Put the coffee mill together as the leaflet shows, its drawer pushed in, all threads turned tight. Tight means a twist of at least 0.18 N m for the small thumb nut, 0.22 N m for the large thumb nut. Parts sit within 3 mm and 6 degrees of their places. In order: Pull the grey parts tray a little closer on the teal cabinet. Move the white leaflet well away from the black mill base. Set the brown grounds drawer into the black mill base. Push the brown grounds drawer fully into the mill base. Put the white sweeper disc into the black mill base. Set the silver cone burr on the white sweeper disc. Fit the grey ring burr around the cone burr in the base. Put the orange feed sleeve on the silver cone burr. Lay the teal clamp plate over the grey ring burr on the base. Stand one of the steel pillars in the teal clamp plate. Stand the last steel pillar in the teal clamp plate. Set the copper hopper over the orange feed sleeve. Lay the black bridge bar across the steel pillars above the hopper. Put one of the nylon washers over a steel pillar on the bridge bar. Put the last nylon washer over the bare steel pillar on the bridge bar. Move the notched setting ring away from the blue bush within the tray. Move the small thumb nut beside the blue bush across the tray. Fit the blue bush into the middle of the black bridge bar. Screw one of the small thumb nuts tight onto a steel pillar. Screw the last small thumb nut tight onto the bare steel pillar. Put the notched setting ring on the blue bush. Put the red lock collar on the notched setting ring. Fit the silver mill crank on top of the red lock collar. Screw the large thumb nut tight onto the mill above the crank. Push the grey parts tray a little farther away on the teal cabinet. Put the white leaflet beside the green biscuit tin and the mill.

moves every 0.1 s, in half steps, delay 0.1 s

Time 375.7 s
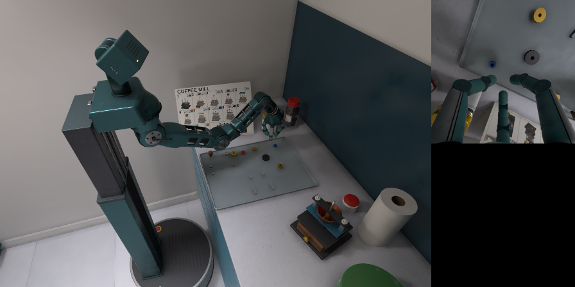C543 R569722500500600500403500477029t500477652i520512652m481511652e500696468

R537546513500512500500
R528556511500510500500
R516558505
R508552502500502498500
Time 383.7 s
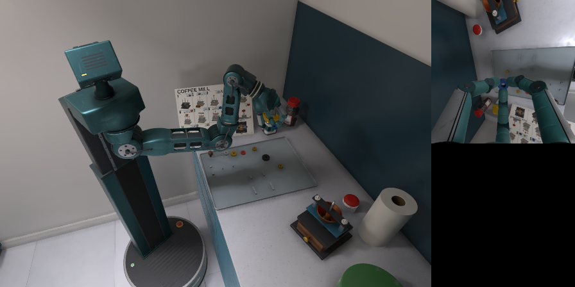C543 R553651430537593497414536536014t500485652i514508652m487508652e501668438

B493500427
B494500431
B495500435
B495500440
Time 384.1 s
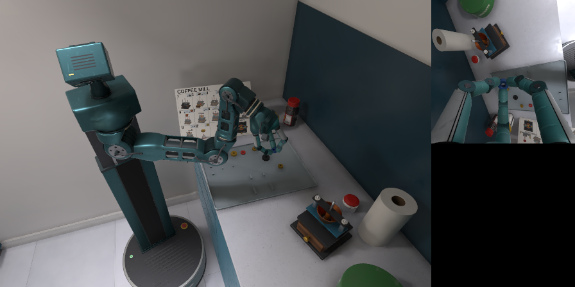C543 R547651400536593488424536554014t500485652i514508652m487508652e498668419

R502500501 B495500446
B496500451
B496500457
B497500463
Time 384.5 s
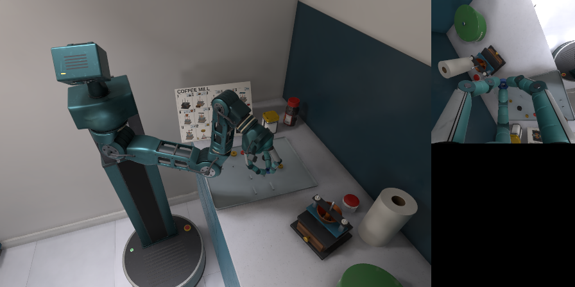C543 R539651379533593483434536566014t500485652i514508652m487508652e493668405

R500500502 B497500470
B498500477
B499500485
R502500502 B499500492
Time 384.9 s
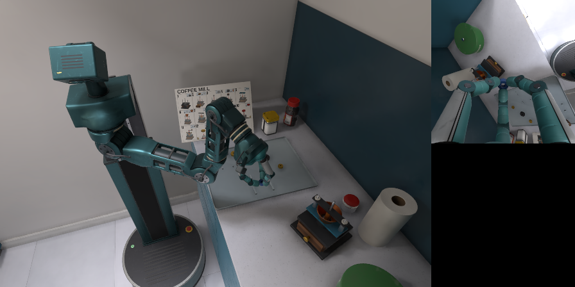C543 R533651369532593480440536571014t500485652i514508652m487508652e489668398

B502500497
B510500500
B522500501
B534500500
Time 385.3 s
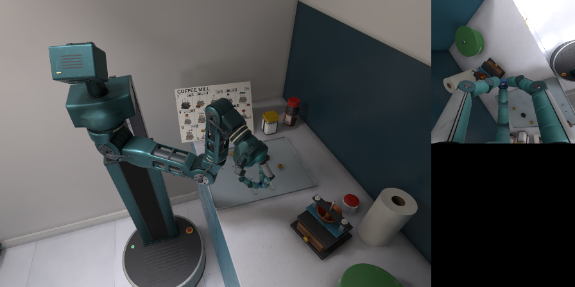C543 R533651367532593479440536572014t500485652i514508652m487508652e489668395

B545500500
B553500500
Rt500509496i489492494m511492494 B559500500
R500500500500498500500 B562500500
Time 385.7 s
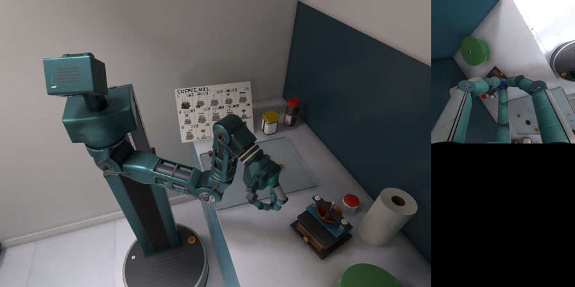C543 R539651346532593480440536572014t500485652i514508652m487508652e495668378

B564500500
B563500500
Ri489492494m512492494 B559500500
Ri489492494m512492493 B552500500
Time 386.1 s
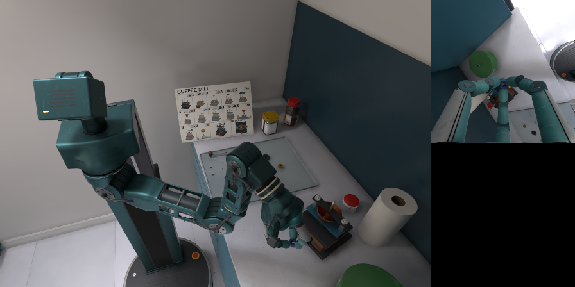C543 R547651319532593480440536571014t500485652i514508652m487508652e503668351

R498498504i489492494m512492493 B544500500
Ri489492494m511492493 B534500500
Ri489492494m511492493 B522500500
Ri489492493m511492493 B510500500
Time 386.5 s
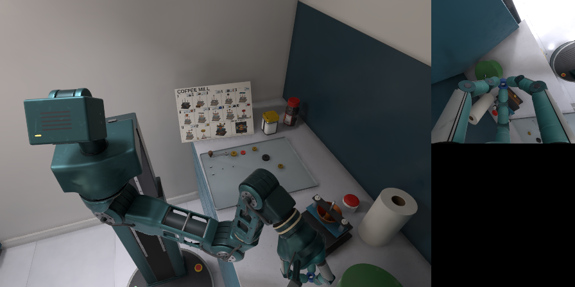C543 R552652302532593480440536571014t500484652i514508652m487507652e508668332

Ri489492494m511492494 B503500503
Ri489492494m511492494 B500500508
Ri489492494m511492494 B501500516
Ri489492494m511492493 B502500524
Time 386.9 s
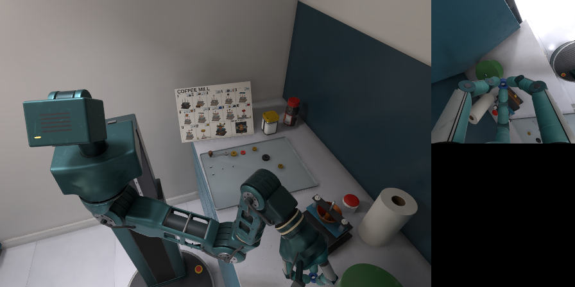C543 R554651303532593480439536570014t500484652i514508652m487508652e509668330

R502502498i489492494m511492493 B503500530
Ri489492494m511492493 B503500537
Ri489492494m511492494 B504500543
R499498504i489492494m511492494 B504500549
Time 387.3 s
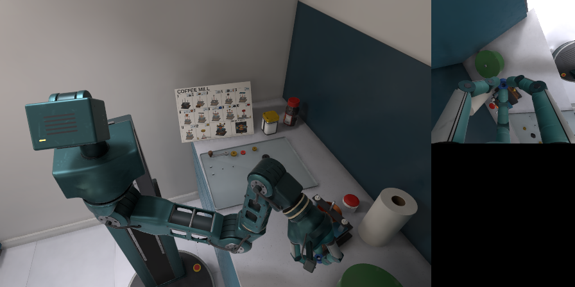C543 R560651315534593484432536564014t500484652i514508652m487507652e513668337

Ri489492494m511492494 B505501555
Ri489492493m511492493 B505501561
Ri489492494m511492493 B506501565
Ri489492494m511492493 B506501569
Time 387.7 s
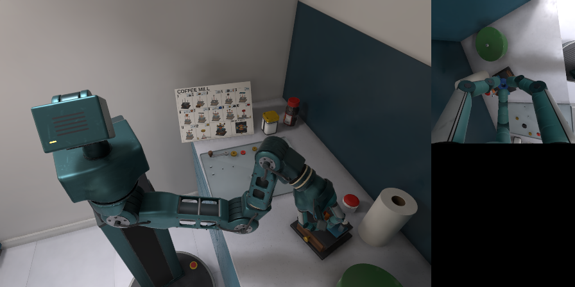C543 R569651338536593490422536551014t500484652i514508652m487508652e518668351

R499500502i489492494m511492493 B506501572
Ri489492494m511492494 B507501576
R499500502i489492494m511492494 B507501579
Ri489492494m511492494 B507501580
